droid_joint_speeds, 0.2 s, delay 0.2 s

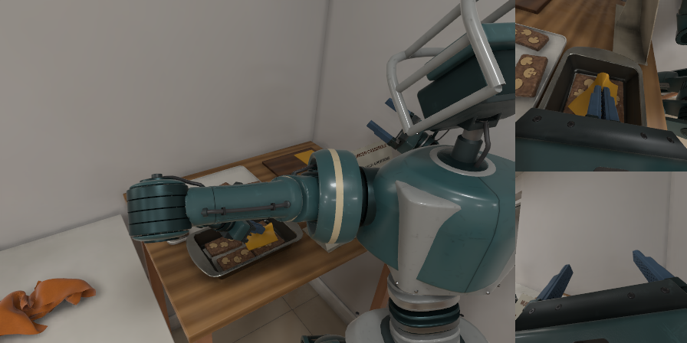R joints 13 -2 -15 130 -110 41 -57, 417 4 321, 45 77 45, 75 -60 28, 110. L joints 62 125 -104 130 -28 38 -107, 227 344 52, 43 -66 -61, -84 -54 0, 3. Torso joints 382. Base. Camera -475 356 678, 85 0 -53, 1 -100 2

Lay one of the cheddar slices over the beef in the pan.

[0.00, 0.00, 0.00, 0.00, 0.00, 0.00, 0.00, 0.00, -0.05, -0.02, 0.04, 0.02, -0.04, -0.05, 0.04, 0.76, 0.000, 0.000, 0.000, 0.00]
